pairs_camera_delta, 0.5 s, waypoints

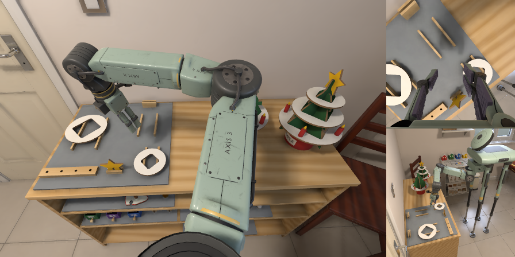R -228 -24 645, 14 55 82, 79 43 -43, 56. Base. Head -3 46. Camera 596, 0 -70 -72

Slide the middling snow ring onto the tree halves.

position x=-182 y=+4 z=+69 rotation rx=-7.3 ry=-2.3 rz=+7.4 | base forward=+0 left=+0 turn_left=+0.0
